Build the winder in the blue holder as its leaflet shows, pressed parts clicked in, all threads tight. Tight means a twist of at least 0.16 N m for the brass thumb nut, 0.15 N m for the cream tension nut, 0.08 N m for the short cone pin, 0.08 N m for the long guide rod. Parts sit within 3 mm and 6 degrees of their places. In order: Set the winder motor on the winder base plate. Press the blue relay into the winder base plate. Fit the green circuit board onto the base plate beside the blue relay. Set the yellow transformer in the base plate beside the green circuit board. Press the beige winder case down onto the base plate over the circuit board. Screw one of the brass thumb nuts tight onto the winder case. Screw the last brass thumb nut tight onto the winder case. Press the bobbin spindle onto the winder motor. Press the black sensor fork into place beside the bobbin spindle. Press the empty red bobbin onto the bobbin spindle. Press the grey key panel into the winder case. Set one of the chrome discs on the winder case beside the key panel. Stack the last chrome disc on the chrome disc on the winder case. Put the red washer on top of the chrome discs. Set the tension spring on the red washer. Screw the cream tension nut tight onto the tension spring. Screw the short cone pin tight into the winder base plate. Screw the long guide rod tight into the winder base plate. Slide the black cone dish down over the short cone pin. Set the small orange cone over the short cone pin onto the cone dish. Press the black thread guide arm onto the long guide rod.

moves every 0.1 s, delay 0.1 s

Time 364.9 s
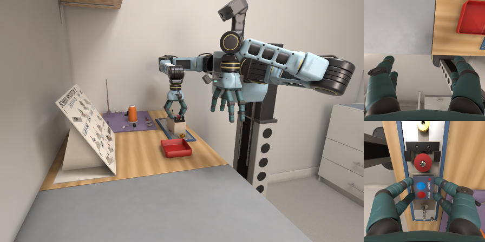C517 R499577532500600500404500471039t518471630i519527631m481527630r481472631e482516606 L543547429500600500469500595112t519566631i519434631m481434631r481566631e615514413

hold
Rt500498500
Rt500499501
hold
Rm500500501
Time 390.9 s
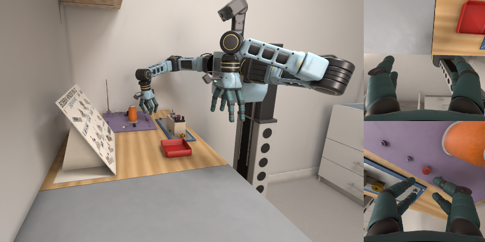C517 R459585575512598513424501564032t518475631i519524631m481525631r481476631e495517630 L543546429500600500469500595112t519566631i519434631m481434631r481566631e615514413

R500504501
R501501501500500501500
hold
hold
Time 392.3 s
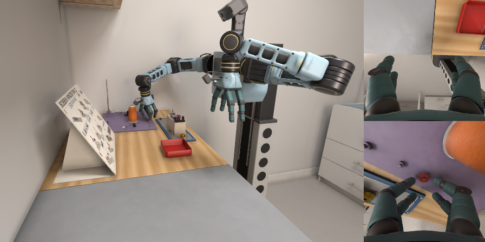C517 R458593575512598513424500565032t518475631i519524631m481525631r481476631e494519629 L543547429500600500469500595112t519566631i519434631m481434631r481566631e615514413

R501505500
hold
hold
R500500501
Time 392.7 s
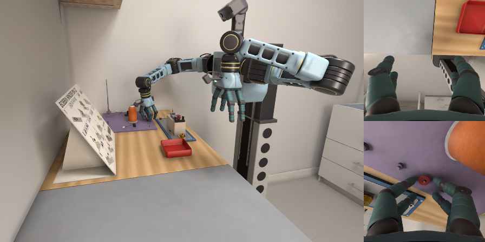C517 R458595575511598513424500565032t518475631i519524631m481525631r481476631e494520629 L543547429500600500469500595112t519566631i519434631m481434631r481566631e615514413

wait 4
Rt500511500i500490500m500489500r500510500
Rt500504499i500495499m500495499r500506499
Rt500507498i500489497m500490497r500511497
Rt500509497i500486495m500487495r500514495
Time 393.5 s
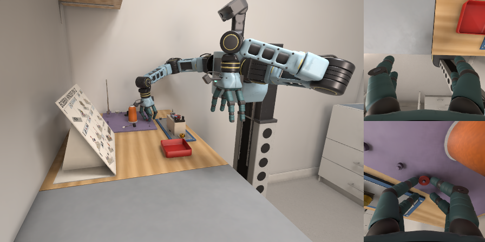C517 R458595575511598513424500565021t518481631i519518631m481519631r481482631e494520629 L543547429500600500469500595112t519566631i519434631m481434631r481566631e615514413

Rm500488496
Ri500490497
hold
Ri500489497m500498500
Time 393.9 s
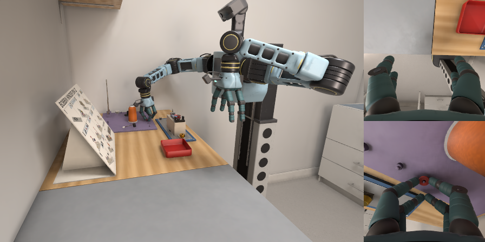C517 R458595575511598513424500565016t518484630i519516630m481508627r481493627e494520629 L543547429500600500469500595112t519566631i519434631m481434631r481566631e615514413

Ri500489496
hold
hold
R501489500
R503478499500501500500
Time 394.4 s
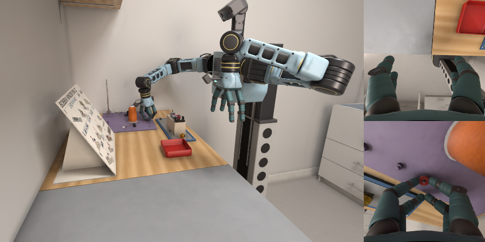C517 R458595575511598513424500565016t518484630i519516630m481507627r481493627e494520629 L543547429500600500469500595112t519566631i519434631m481434631r481566631e615514413

R509464495
R518457490e501484503
R533453480500501500500
R546453472
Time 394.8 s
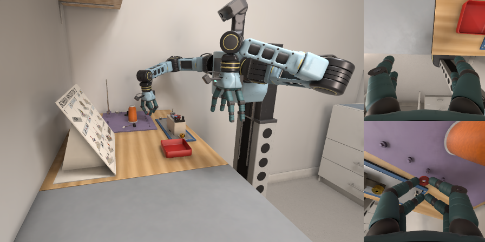C517 R461584573511599513424500566016t518484630i519516630m481507627r481493627e495518630 L543546429500600500469500595112t519566631i519434631m481434631r481566631e615514413

R556457465500502500500
R561461462500502499500
R561467462
R558473465500502498500
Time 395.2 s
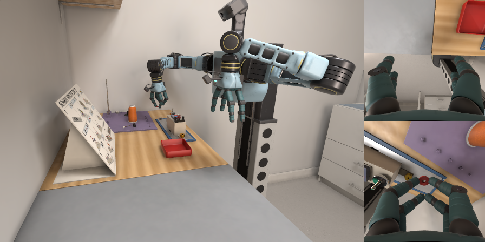C517 R478570561510599513426499567016t518484630i519515630m481507627r481493627e494513629 L543547429500600500469500595112t519566631i519434631m481434631r481566631e615514413

R552483469
R545493473
R532505481500501499500e490497479
R520513489e493502486 Le500499501
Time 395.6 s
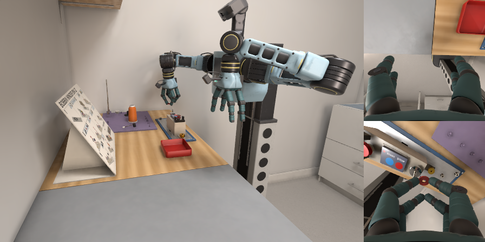C517 R494564550511599513426499568016t518484630i519515630m481507627r481493627e489511621 L543547429500600500469500595112t519566631i519434631m481434631r481566631e615514413

R510514495e497502493
Re499503497 Le502496499
hold
R501501501
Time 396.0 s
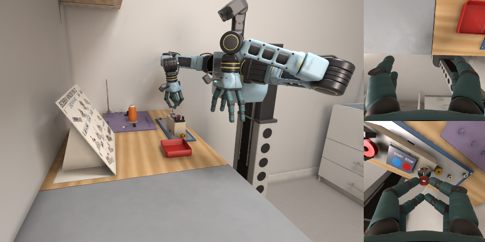C517 R498568548512598513427500568016t518484630i519515630m481507627r481493627e487511617 L543547429500600500469500595112t519566631i519434631m481434631r481566631e615514413

hold
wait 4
R500500502
R500501503
R500501503500499500500
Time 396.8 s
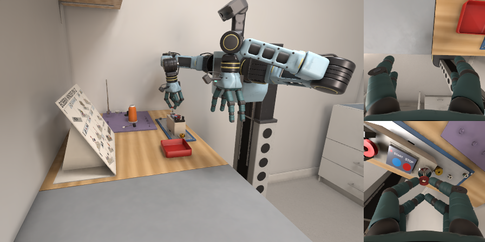C517 R498568548512599513427500568016t518484630i519515630m481507627r481493627e487511618 L543547429500600500469500595112t519566631i519434631m481434631r481566631e615514413

R501502502
hold
R501502501
R501502501
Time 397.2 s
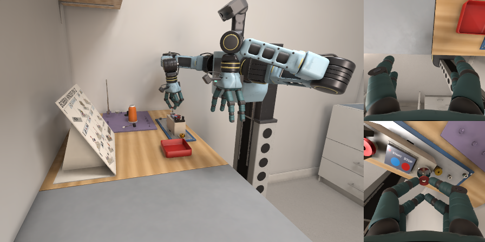C517 R498569549512598513426500568016t518484630i519515630m481507627r481493627e487511618 L543547429500600500469500595112t519566631i519434631m481434631r481566631e615514413

R500503501
hold
R500502501
hold
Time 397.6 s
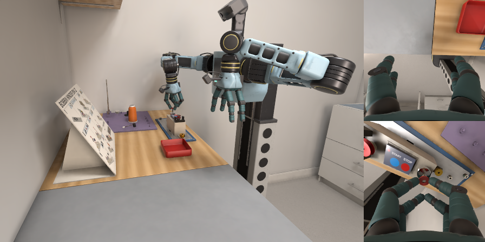C517 R497570549512598513426500568016t518484630i519515630m481507627r481493627e487512618 L543547429500600500469500595112t519566631i519434631m481434631r481566631e615514413

R501501501
hold
hold
R501505501
R501511500
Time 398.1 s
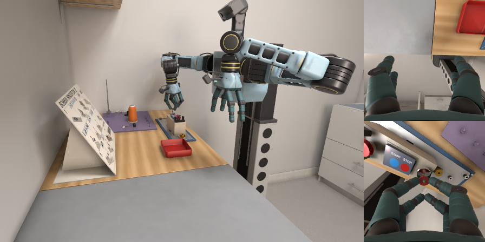C517 R497570549512598513426500568016t518484630i519515630m481507627r481493627e487512618 L543547429500600500469500595112t519566631i519434631m481434631r481566631e615514413

R501512500
R501510500
R501506501
R501504501
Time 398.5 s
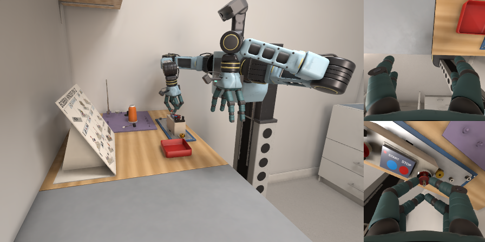C517 R498573548512598513426500568016t518484630i519515630m481507627r481493627e487513618 L543547429500600500469500595112t519566631i519434631m481434631r481566631e615514413

hold
hold
Rt500505499i500492498r500501500
Rt500502500i500497499m500499500
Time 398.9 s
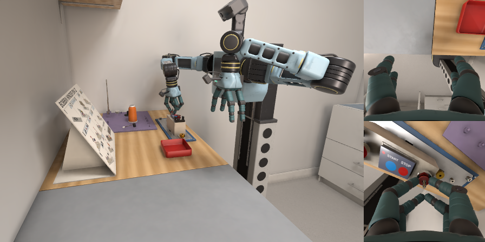C517 R498574548512599513426500568016t518484630i519515630m481507627r481493627e487514618 L543547429500600500469500595112t519566631i519434631m481434631r481566631e615514413

Rt500499500i500501500m500501500r500499500
Rt500497500i500503500m500503500r500497500
Rt500495499i500505500m500506500r500495500
Rt500493500i500508500m500511502r500489502
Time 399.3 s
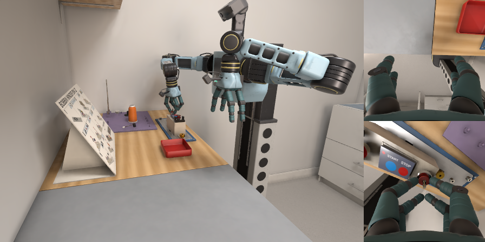C517 R498575548512599513426500568020t518481631i519517630m481509627r481491627e487514618 L543547429500600500469500595112t519566631i519434631m481434631r481566631e615514413

Ri500508501m500512503r500488503
Rt500498501i500505501m500510503r500489503
Ri500501501m500507502
Rr500496501
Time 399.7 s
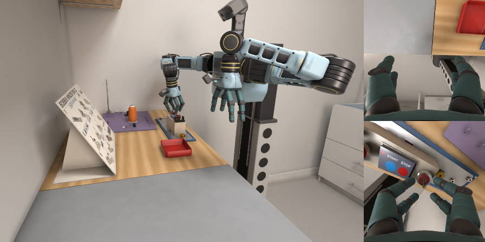C517 R498575548512598513426500568033t518475631i519524631m481520630r481481630e487514618 L543547429500600500469500595112t519566631i519434631m481434631r481566631e615514413

hold
hold
R501486501500503500500t500503499i500495499m500496499r500504499
R500471502499506500500t500513496i500480494m500481494r500519494
R497451503499512501500t500505499i500493498m500493499r500506499
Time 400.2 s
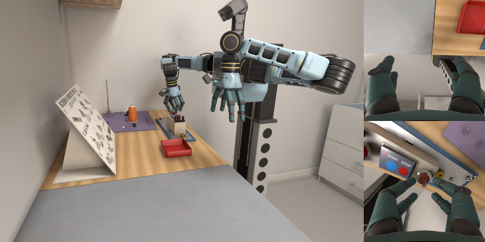C517 R498573548512598513427500569028t518478631i519522631m481521630r481479630e487514618 L543547429500600500469500595112t519566631i519434631m481434631r481566631e615514413

R491440506498518502500t500514496i500480492m500480493r500519493
R474441515498526502500t500496502i500508503m500508503r500492503
R456451525498532502500
R439473534498537503500t500492503
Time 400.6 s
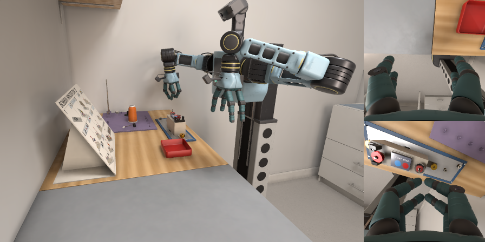C517 R493555551512599508443500582009t518486629i519511628m481511628r481489628e489508622 L544547429500600500469500595112t519566631i519434631m481434631r481566631e615514413

R430494539499540504500e519501528
R425511541500542505500
R424519541500544505500i500501500
R424522541501544506500
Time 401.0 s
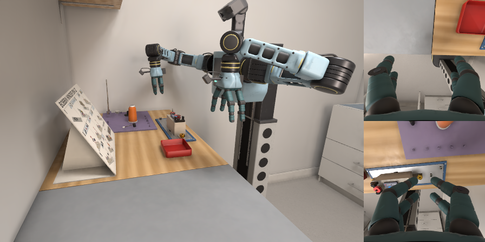C517 R471552563510599501485501599023t518480631i519520631m481520631r481480631e496507631 L543546429500600500469500595112t519566631i519434631m481434631r481566631e615514413

R425524541501543506500
R425527541502541506500
R428531540502539506500
R436540535502536506500
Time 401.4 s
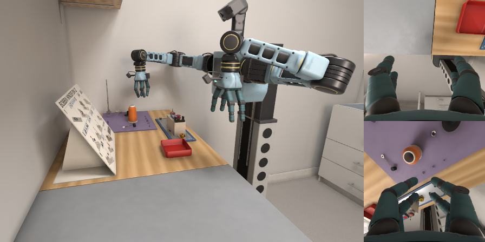C517 R446560577506600498532500595024t518480631i519520631m481520631r481480631e497510633 L543546429500600500469500595112t519566631i519434631m481434631r481566631e615514413

R447548529503531505500
R464553521502523504500e490512488
R480553513502516504500
R492546506
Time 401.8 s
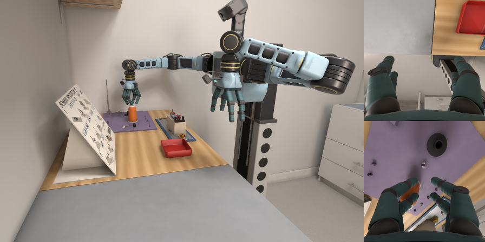C517 R430575586503600499561499579024t518480631i519520631m481520631r481480631e494514628 L543546429500600500469500595112t519566631i519434631m481434631r481566631e615514413

R498536503
R500523501
R501513501
hold
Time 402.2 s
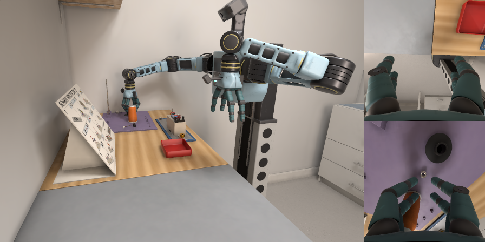C517 R429587587500600500565500576024t518480631i519520631m481520631r481480631e493517627 L543546429500600500469500595112t519566631i519434631m481434631r481566631e615514413

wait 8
R501499500
hold
hold
R501505499
R500511498
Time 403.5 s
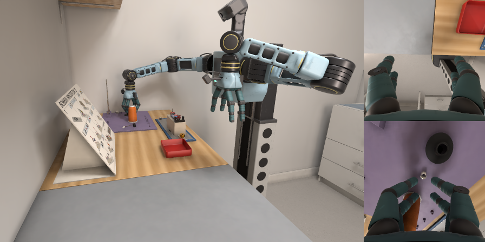C517 R429587587500600500565500576024t518480631i519520631m481520631r481480631e493518627 L543546429500600500469500595112t519566631i519434631m481434631r481566631e615514413

R500516498
R500516499t500501500i500499500m500499500
R501514500500500500500t500505498i500493498m500493498r500507498
R501512501t500502500i500498500m500498500r500502500
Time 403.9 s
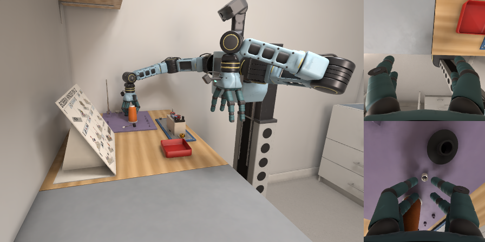C517 R428592586500600500565500576024t518480631i519520631m481520631r481480631e492519626 L543547429500600500469500595112t519566631i519434631m481434631r481566631e615514413

R501508501t500506498i500491497m500491497r500508497
R501505500t500499501i500501501m500501501r500498501
Rm500502501r500498501
hold
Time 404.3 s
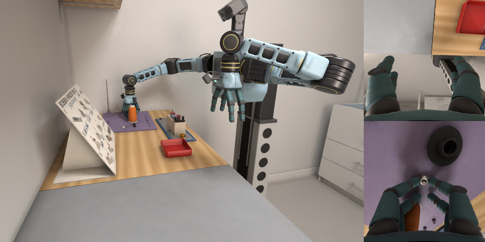C517 R429595586500600500565500576013t518485630i519514630m481514630r481485629e492520625 L543546429500600500469500595112t519566631i519434631m481434631r481566631e615514413

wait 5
R500499501
hold
hold
R501500501
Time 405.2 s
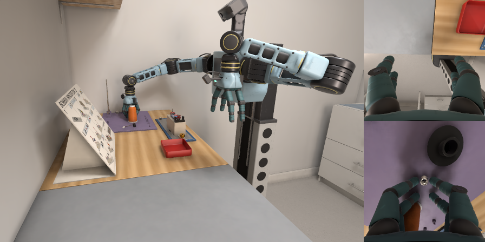C517 R428595586500600500565500576019t518483631i519517631m481517631r481482631e492521625 L543546429500600500469500595112t519566631i519434631m481434631r481566631e615514413

R501500501t500505500i500495500m500495500r500504500
hold
Rt500505500i500495500m500495500r500504500
Rt500505500i500494500m500495500r500504500
Rt500500499i500499500m500495500r500504500
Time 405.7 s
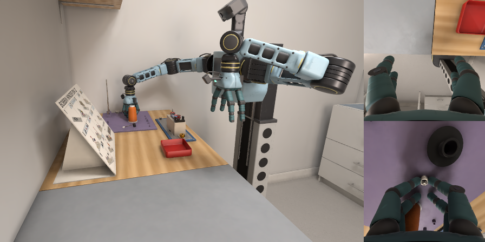C517 R428595586500600500565500576011t518487631i519514631m481513631r481486631e492521625 L543546429500600500469500595112t519566631i519434631m481434631r481566631e615514413

Rt500500499m500495500r500504500
Rm500495500r500504500
Rm500495500r500504500
Rr500504500
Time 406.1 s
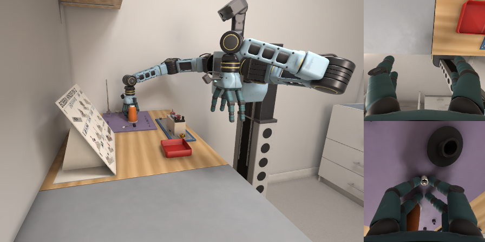C517 R428595586500600500565500576011t518486631i519514632m481508631r481490631e492521625 L543547429500600500469500595112t519566631i519434631m481434631r481566631e615514413

Rr500505500
Rt500502499i500495498m500496498r500503498
Rr500502498
Ri500494498r500503498
Rt500502500i500495499r500503499
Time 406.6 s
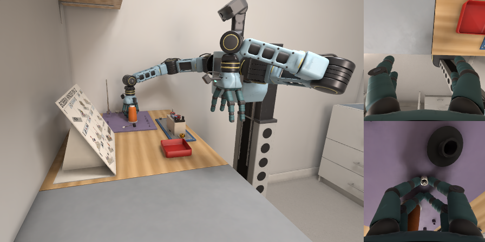C517 R428595586500600500565500576010t518487631i519513631m481506631r481492631e492521625 L543547429500600500469500595112t519566631i519434631m481434631r481566631e615514413

hold
Ri500496499
hold
hold
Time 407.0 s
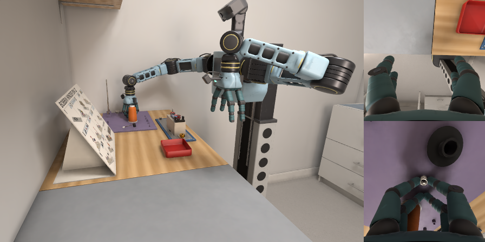C517 R428595586500600500565500576010t518486631i519512631m481505631r481492631e492521625 L543546429500600500469500595112t519566631i519434631m481434631r481566631e615514413

R501489500
R501477501
R500460502500502500500
R501447502500506500500
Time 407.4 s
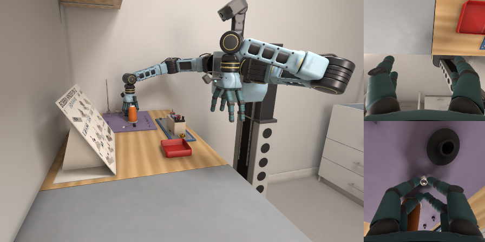C517 R428591587500600500565500576010t518486631i519512631m481505631r481492631e492520626 L543547429500600500469500595112t519566631i519434631m481434631r481566631e615514413

R511438497500512499500
R523434489500518499500
R540443478500523499500
R554457468500526499500e510484512
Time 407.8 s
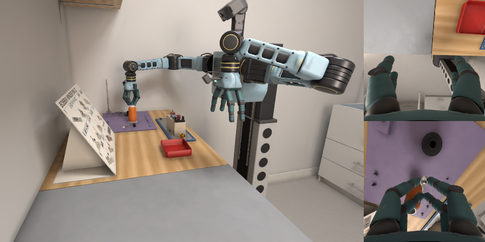C517 R432572585500600500575500566010t518486631i519512631m481505631r481492631e494514629 L543547429500600500469500595112t519566631i519434631m481434631r481566631e615514413

R564473460500528499500e508490510
R569483456500530499500e504491504
R571488454500531499500
R572491454500532498500
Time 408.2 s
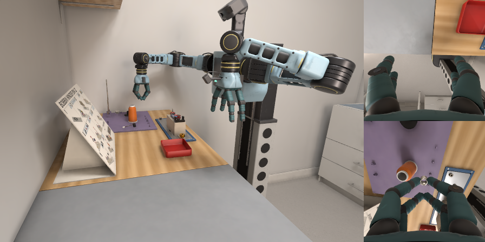C517 R451562571499600500592501539010t518486631i519512631m481505631r481492631e497510633 L543546429500600500469500595112t519566631i519434631m481434631r481566631e615513413

R572491454499531498500
R571492454499530498500
R569495456499527498500
R565498459500524498500
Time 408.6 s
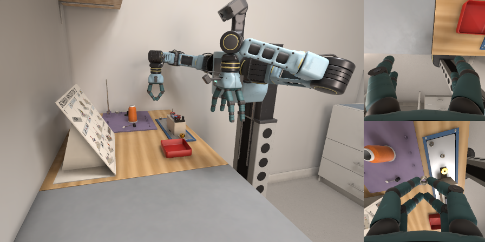C517 R474560555499600500600501506010t518486631i519512631m481505631r481492631e495508630 L543546429500600500469500595112t519566631i519434631m481434631r481566631e615514413

R556505465500520498500
R546513471500516499500
R532519481499511499500
R520521489499508499500
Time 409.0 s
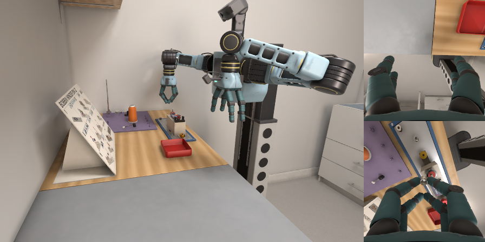C517 R491562543499600501599501483010t518486631i519512631m481505631r481492631e489507620 L543547429500600500469500595112t519566631i519434631m481434631r481566631e615514413

R510516496
R504510499
hold
hold
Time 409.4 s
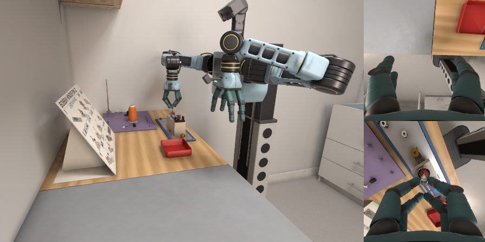C517 R494567541500600500598500478010t518486631i519512631m481505631r481492631e487509617 L543547429500600500469500595112t519566631i519434631m481434631r481566631e615514413

hold
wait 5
R501501500
R501503500
hold
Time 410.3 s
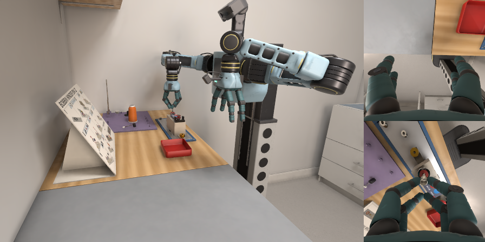C517 R494567541500600500598500478010t518486631i519512631m481505631r481492631e487509617 L543547429500600500469500595112t519566631i519434631m481434631r481566631e615514413

R501503501
R501503501
R501505501
R501509501e500499500
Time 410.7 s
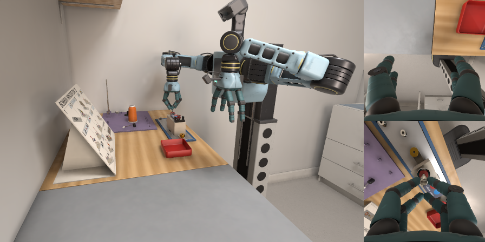C517 R494568541500600500598500478010t518486631i519512631m481505631r481492631e487510617 L543547429500600500469500595112t519566631i519434631m481434631r481566631e615514413

R501514501e499502499
R500514501 Le500499500
R501511501
R501507501
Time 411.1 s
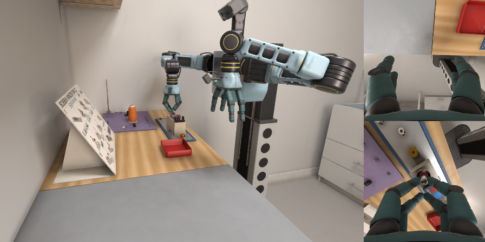C517 R494572541500600500598500478010t518486631i519512631m481505631r481492631e486510617 L543547429500600500469500595112t519566631i519434631m481434631r481566631e615513413

R501503501
hold
hold
hold
hold
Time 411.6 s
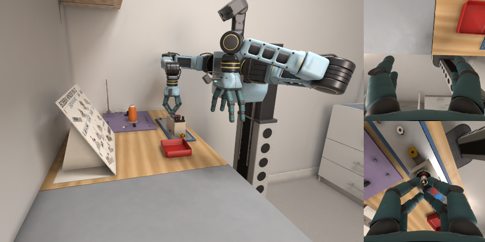C517 R494574541500600500598500478010t518486631i519512631m481505631r481492631e486512617 L543547429500600500469500595112t519566631i519434631m481434631r481566631e615514413

hold
hold
R500500502
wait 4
Rt500502499i500498499m500498499r500502499
Rt500499500i500499500m500501500r500501500
Rt500498500i500502500m500502500r500498500
Rt500496500i500504500m500504500r500495500
Rt500491500i500509500m500513500r500489500
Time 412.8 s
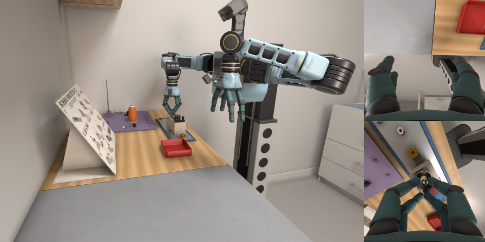C517 R494574541500600500598500478012t518485631i519513632m481507631r481491631e487512617 L543547429500600500469500595112t519566631i519434631m481434631r481566631e615514413

Rt500494500i500507500r500490500
Rt500498500m500510500
Ri500501500
hold
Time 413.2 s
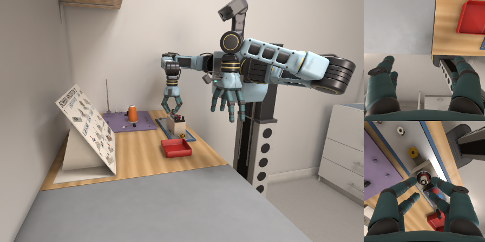C517 R494574541500600500598500478026t518478631i519520632m481518631r481481631e487512617 L543547429500600500469500595112t519566631i519434631m481434631r481566631e615514413

hold
R501489501
R501478501
R501471501
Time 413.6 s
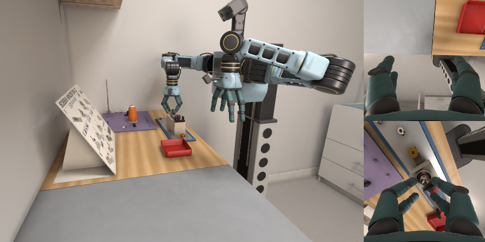C517 R494572541500600500598500478025t518479631i519520632m481520631r481480631e487512617 L543547429500600500469500595112t519566631i519434631m481434631r481566631e615514413

R501472501
R501481501
Re501491500
hold
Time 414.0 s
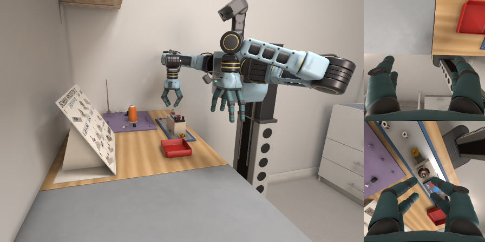C517 R494564541500600500598500478025t518479631i519520632m481520631r481480631e487508617 L543547429500600500469500595112t519566631i519434631m481434631r481566631e615514413

hold
hold
hold
B499499504
B497497514
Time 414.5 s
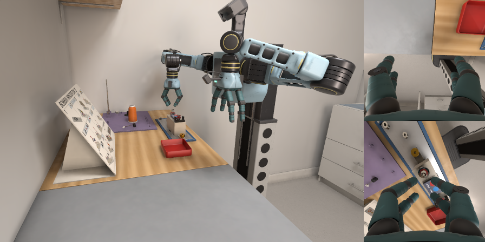C517 R494564541500600500598500478025t518479631i519520632m481520631r481480631e487507617 L543547429500600500469500595112t519566631i519434631m481434631r481566631e615514413

B494494530
B491491545
B488489558
B486486568
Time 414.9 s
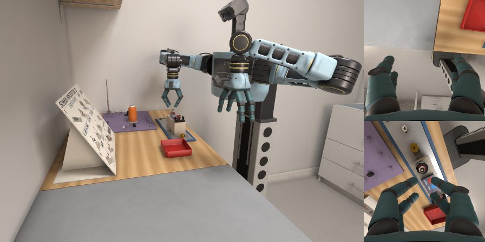C517 R495564538500600500599500484025t518479631i519520632m481520631r481480631e483507613 L550547429500600500464500593112t519566631i519434631m481434631r481566631e625514419

B484485574
B484484576
B485485574
B486486569
